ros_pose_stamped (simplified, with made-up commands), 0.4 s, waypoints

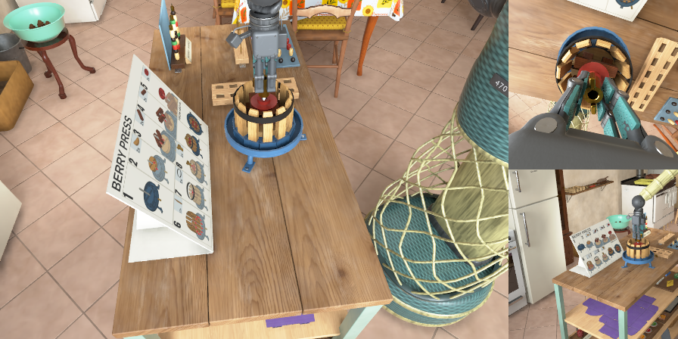R 665 -251 213, -1 1 -100, -24 -97 -1, 25. Base. Camera 909 414 726, -19 -61 -77, -95 32 -1
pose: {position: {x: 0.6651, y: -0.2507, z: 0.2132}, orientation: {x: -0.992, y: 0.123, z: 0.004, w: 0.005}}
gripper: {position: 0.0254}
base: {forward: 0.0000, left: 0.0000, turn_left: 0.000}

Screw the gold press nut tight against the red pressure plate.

pose: {position: {x: 0.6676, y: -0.2505, z: 0.2137}, orientation: {x: -0.825, y: 0.565, z: 0.003, w: 0.001}}
gripper: {position: 0.0141}
